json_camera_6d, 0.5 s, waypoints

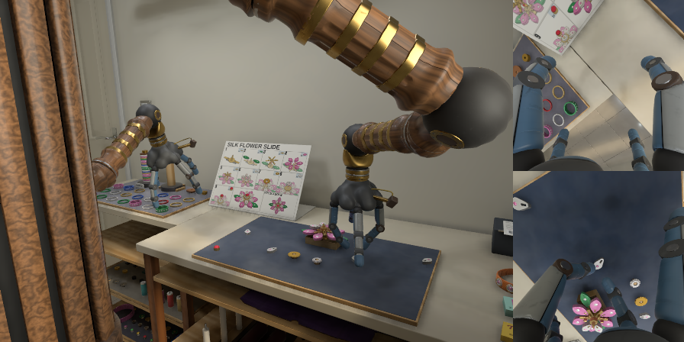R 268 195 956, 3 98 22, -98 -1 20, 24, tips 0 -22 179, 144 0 160, 0 22 179, -143 0 160. L -297 57 1305, 22 85 48, 83 9 -55, 195, tips 0 110 179, 110 0 179, 0 -110 179, -110 0 179. Base. Camera 470, -4 -98 -21
{"right": {"position": [0.268, 0.195, 0.956], "rotation": [-0.203, 0.219, -0.954, -0.979, -0.015, 0.204], "gripper": 0.024, "thumb": [0.000, -0.022, 0.179], "index": [0.144, 0.000, 0.160], "middle": [0.000, 0.022, 0.179], "ring": [-0.143, 0.000, 0.160]}, "left": {"position": [-0.297, 0.057, 1.305], "rotation": [0.509, -0.519, 0.686, 0.832, 0.092, -0.548], "gripper": 0.195, "thumb": [0.000, 0.110, 0.179], "index": [0.110, 0.000, 0.179], "middle": [0.000, -0.110, 0.179], "ring": [-0.110, 0.000, 0.179]}, "base": [0.000, 0.000, 0.000]}

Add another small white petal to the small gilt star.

{"right": {"position": [0.269, 0.205, 0.958], "rotation": [-0.203, 0.217, -0.955, -0.979, -0.011, 0.206], "gripper": 0.025, "thumb": [0.000, -0.023, 0.179], "index": [0.147, 0.000, 0.156], "middle": [0.000, 0.023, 0.179], "ring": [-0.147, 0.000, 0.157]}, "left": {"position": [-0.297, 0.057, 1.306], "rotation": [0.509, -0.519, 0.686, 0.832, 0.092, -0.548], "gripper": 0.195, "thumb": [0.000, 0.110, 0.179], "index": [0.110, 0.000, 0.179], "middle": [0.000, -0.110, 0.179], "ring": [-0.110, 0.000, 0.179]}, "base": [0.000, 0.000, 0.000]}
